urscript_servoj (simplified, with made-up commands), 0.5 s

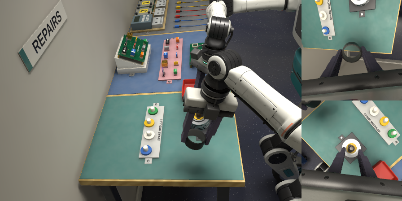R joints 88 11 -76 94 -104 91 47, 482 51 104, 26 17 -95, 56 -83 0, 38. L joints 95 49 -78 105 -98 94 144, 520 230 134, 31 0 -95, -95 2 -31, 57. Torso joints 310. Camera 543 769 773, 11 -74 -66, -99 -1 -16
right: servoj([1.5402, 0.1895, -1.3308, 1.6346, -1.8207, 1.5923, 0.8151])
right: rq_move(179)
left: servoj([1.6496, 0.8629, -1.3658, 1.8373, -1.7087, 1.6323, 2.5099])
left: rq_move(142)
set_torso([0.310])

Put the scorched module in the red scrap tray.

right: servoj([1.4848, 0.1767, -1.3801, 1.6074, -1.8858, 1.5262, 0.8051])
right: rq_move(187)
left: rq_move(161)
